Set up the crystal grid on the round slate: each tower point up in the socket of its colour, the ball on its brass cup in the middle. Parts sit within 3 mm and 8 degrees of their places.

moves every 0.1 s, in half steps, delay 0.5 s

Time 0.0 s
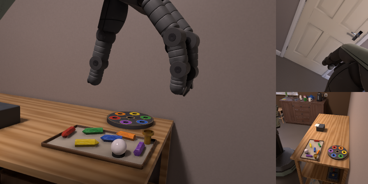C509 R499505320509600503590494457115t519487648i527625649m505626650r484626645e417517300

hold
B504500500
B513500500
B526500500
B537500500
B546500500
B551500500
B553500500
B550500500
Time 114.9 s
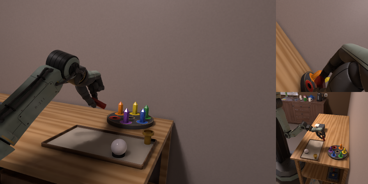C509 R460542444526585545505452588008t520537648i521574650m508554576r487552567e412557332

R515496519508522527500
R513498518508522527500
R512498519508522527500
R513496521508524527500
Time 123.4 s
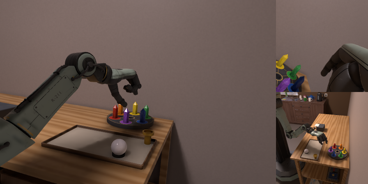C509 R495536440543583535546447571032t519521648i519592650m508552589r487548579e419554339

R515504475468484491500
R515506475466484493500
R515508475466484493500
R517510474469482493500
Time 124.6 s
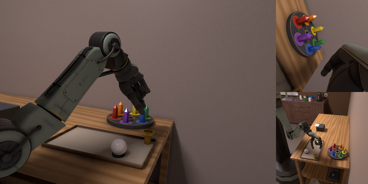C509 R507541421554584498508498600032t519521648i519592650m508552589r487548579e432548346

R504514499
R510530499
R514548498
R516558499
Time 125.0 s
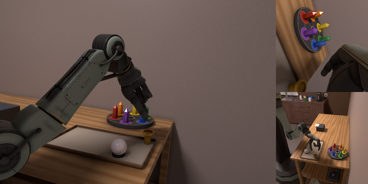C509 R508543419554584496507500600032t519521648i519592650m508552589r487548579e433549345

R513554499
R508544500t500502500i500498500
R506528500t500506500i500495500
R501516499t500509500i501492500
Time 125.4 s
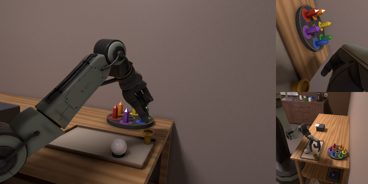C509 R510550418554584496507500600032t519521648i519592650m508552589r487548579e431550342

R500506500t500506500
R500502500t501504500
Rt501509498i501491498m500500497r500500497
Rt501516496i502484496m500500496r500500496
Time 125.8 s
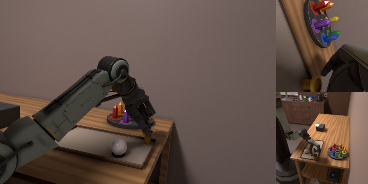C509 R513560418554584496507500600029t519522648i519590650m508552589r487548579e429551340

Rt501516496i502483496
R500498500t501517496i502482496m500500496r500500497
R500494500m500500496r500500497
R500486500m500500496r500500497
R497472500m500500496r500501497
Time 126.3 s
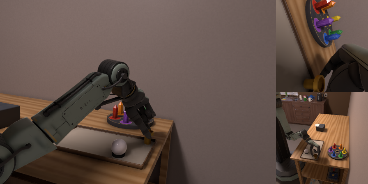C509 R513560418554584496507500600020t520529648i520584649m508552587r487548577e429552339

R496462501m500500496r500501497
R496460501
R497464500m500501497r500501497
R499480499
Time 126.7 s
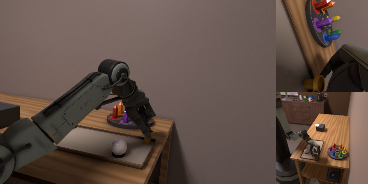C509 R513560418554584496507500600019t519529648i520583650m508552582r487548574e429551340

R500494500
Rm500501499r500501498
hold
R499498501
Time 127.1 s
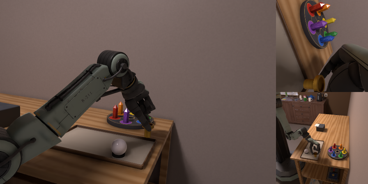C509 R512552418555584496507500600019t519529648i520583650m508552578r487549570e431550342

R497488508t501515497i502485497r500501500
R496476520t501514497i502486497
R489464542500492500500
R483458561500482500500t501513497i502487497
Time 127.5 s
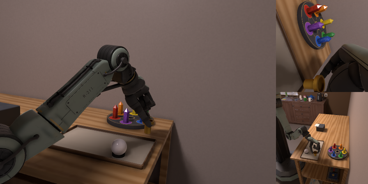C509 R512550418554584496507500600020t519529648i520583650m508554576r487551567e432550342

R481464571500474500500
R479472575501468501500
R479480575501466501500
R479484575501464501500
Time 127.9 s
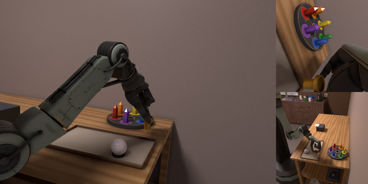C509 R510544425555584498503500600020t519529648i520583650m508554576r487552567e434547346

R480488577501464501500
R480490577501466501500
R480490577500466500500
R480492577500466500500
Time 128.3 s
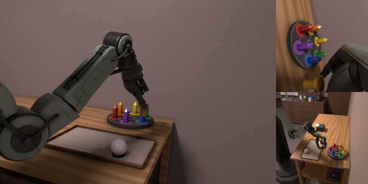C509 R506539441553584509482500598020t519529648i520583650m508554576r487552567e439541356

R482502576501466501500
R481516574503464500500
R484538563503466500500
R489558550501472501500
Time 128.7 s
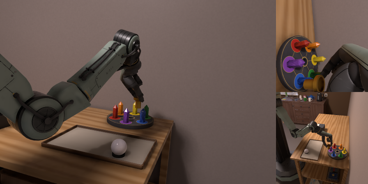C509 R501537459549584523457501590020t519529648i520583650m508554576r487552567e444532365

R493562534501482501500
R496558517501492501500t501512498i502488497
R498542504
R499526499
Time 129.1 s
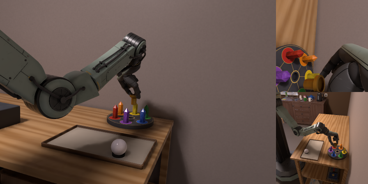C509 R497541475541584535435501576020t519529648i520583650m508554576r487552567e448523373

R499510499501500499500
hold
R500500500
hold
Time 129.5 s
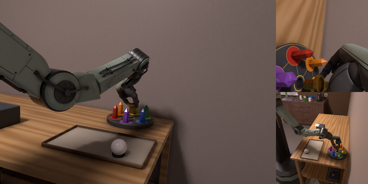C509 R496553480537585538428500570021t519529648i520583650m508554576r487552567e448522374

hold
R500504500
R499508501499498501500
R499510501
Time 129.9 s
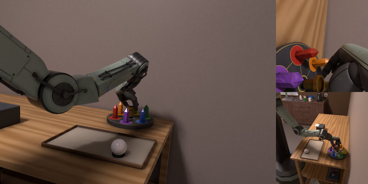C509 R496554480537584538428500570021t519529648i520583650m508554576r487552567e448523374

R500508500
R499508499
R500506500
R500506500
R500506500
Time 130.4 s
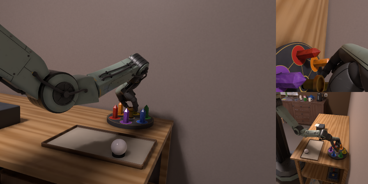C509 R495556481536585538428500569021t519529648i520583650m508554576r487552567e448522374

R499504499
hold
hold
hold
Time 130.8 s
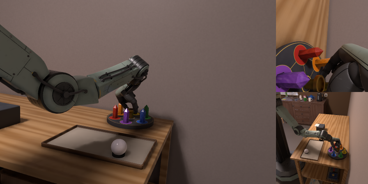C509 R495558481536585538428500569021t519529648i520583650m508554576r487552567e448522374

R500504500
R500508500
R500508500
R500504500t501510498i501491498
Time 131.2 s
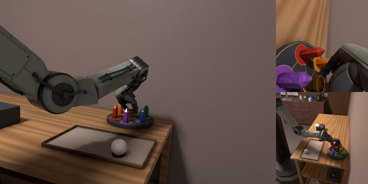C509 R495558480537585538428500569021t519529648i520583650m508554576r487552567e448523374

Rt500503500i500497500
Rt500499500i500501500
hold
Rt500499500i500501500
Rt500499500
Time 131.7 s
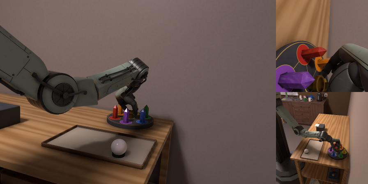C509 R495560480536585538428500569021t519529648i520583650m508554576r487552567e448523374

Rt500497500i500503500
Rt501492500i500507500m500499504r500499503
Rt501494500i500507500m500500507r500499506
Rt500496500i499504500m500500507r500499506
Rt500499500m499500507r500499507
Rm499499506r500499506
Rm500499505r500498505
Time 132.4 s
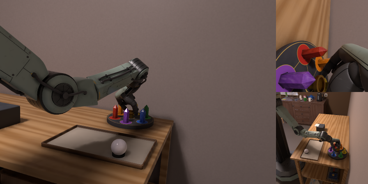C509 R495560480537585538428500569028t519524649i520588650m508554577r487552568e447523374

Rm500500503
Rm500500502r500499502
hold
R500498500
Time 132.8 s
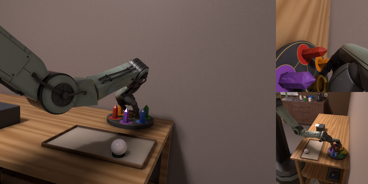C509 R495560480537585538428500569033t520520649i519592650m508553587r487550577e447523374

R499488499
R497474494
R494454484
R489436473500502500500
R487428453500504500500
R488432436500506500500t500499500i500501500
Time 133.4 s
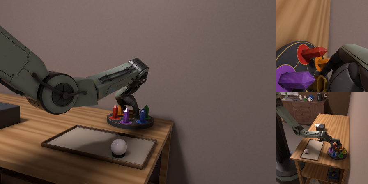C509 R495560480536585538428500569033t520520649i519592650m508552589r487548580e447523374

R487448420500510500500t500497500i500503500
R488464406499512501500
R488482397499512501500
R491494395499514501500
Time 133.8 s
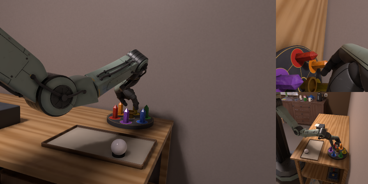C509 R493548476537585538428500570033t520520649i519592650m508552589r487548580e447526371

R491500395497514500500
R493504393497514500500
R493506393500514500500
R491506395500514500500
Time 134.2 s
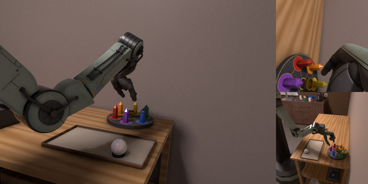C509 R490537454541584536435499576037t519517649i519595650m508552589r487548580e443536361

R491508395497514500500
R493514396497514500500
R493520399499512501500
R491526403499512501500
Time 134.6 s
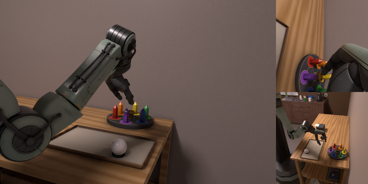C509 R489537433544584532442500582037t519517649i519595650m508552589r487548580e438546347

R493530417499510501500
R495530437499506501500
R498524459
R499518474
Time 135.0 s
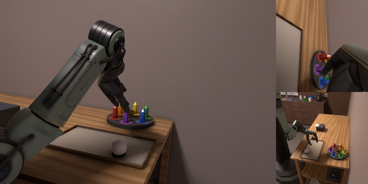C509 R487540410548584527451500587037t519517649i519595650m508552589r487548580e430553334

hold
hold
R500500500
hold
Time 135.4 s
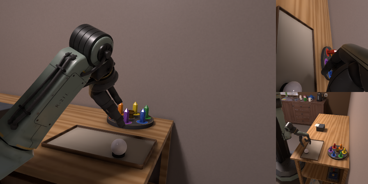C509 R486546393549584525456499590037t519517649i519595650m508552589r487548580e422557324

R500502500
R503514500
R506530503499500499500
R511546506
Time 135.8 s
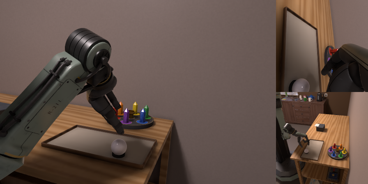C509 R486547391549584524456500590037t519517649i519595650m508552589r487548580e421557323

R514556506
R511554503
R508542503t500502500i500499500
R504530502t500506500i500495500
R501518501t500509500i500492500
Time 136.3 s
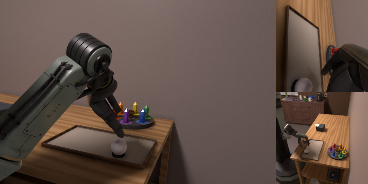C509 R487553392549584524456500590037t519517649i519595650m508552589r487548580e418558322

R501508501t500510500i501489500
Rt500504500i500496500r500500499
Rt500509498i501491498m500500497r500500497
Rt501516497i502485497m500500496r500500496
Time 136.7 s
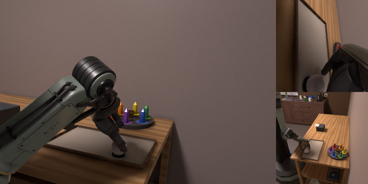C509 R489563393549584524456500590036t519518649i519595650m508552589r487548580e414559320

Rt502517496i503483496
R499498499t502519496i503482496m500500496r500500496
R499492499t502519496i502482496m500500496
R499488499500502500500r500500497
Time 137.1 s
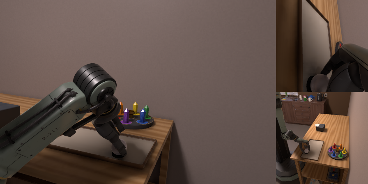C509 R489564393549584524456500590027t519524649i520588650m508552589r487548580e414559320

R497474500m500500496r500501497
R497462500
R499460499m500500496r500501497
R499466499
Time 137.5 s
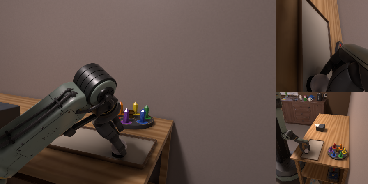C509 R489564393549584524456500590025t520526648i521587650m508552584r487549575e414559320

R497478500m500501497r500501497
hold
hold
Rm500501499r500501499
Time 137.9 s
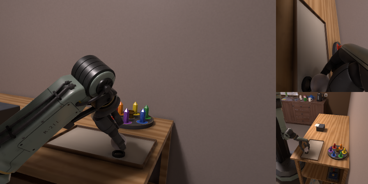C509 R489558393549584523457500590025t520526648i520587649m508552580r487549571e417558321

R501498501
R501488507t501517497i502484497
R502476517t501516497i502485497
R502460538
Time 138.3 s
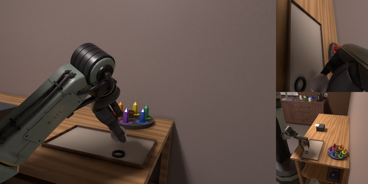C509 R488554392549584523457500590025t520526648i520587649m508553576r487551568e418558322

R504448561500502500500t501515497
R506450581500504500500i502486497
R507460591500506500500t501514497
R506472597500506500500i502486498
R506482599501506499500
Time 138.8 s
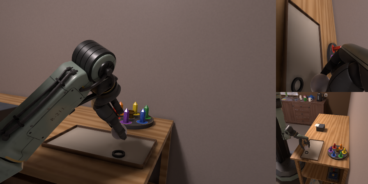C509 R489551395549584523457500590026t520526649i520587650m508554576r487551568e423556326

R507488601501506499500
R507488601503504500500
R507488601503504500500
R507490601501506499500
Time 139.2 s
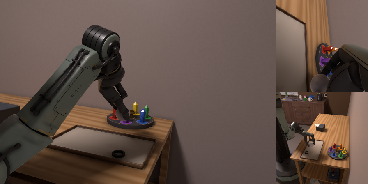C509 R490541414550584521460501592026t520526649i520587649m508554576r487551568e432550340

R506490599501506499500
R506492599503506497500
R509496600503506497500
R509502600503504500500
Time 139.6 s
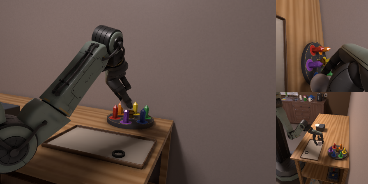C509 R492538439550584518465501594026t520526648i520587650m508554576r487551568e436544354

R507522591503504500500
R506542578501504499500
R504554553
R503554527
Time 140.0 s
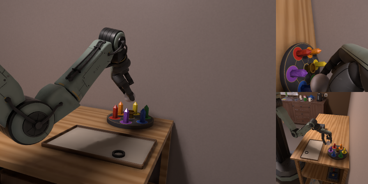C509 R494536459552584516469501595026t520526648i520587650m508554576r487551568e437534367

R502546509
R501530501
R500514500
hold
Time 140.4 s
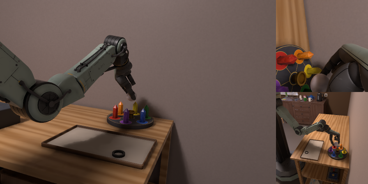C509 R495543478552584514472501596026t520526648i520587650m508554576r487551568e437528376

hold
R500506497501502499500
R499512499
R497514500
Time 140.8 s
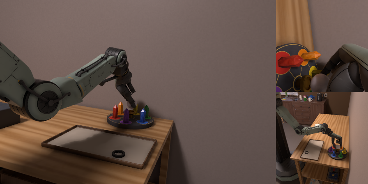C509 R495551480552584514472501596026t520526648i520587650m508554576r487551568e437529375

R500512500
R501508499
R501504499
R499502499
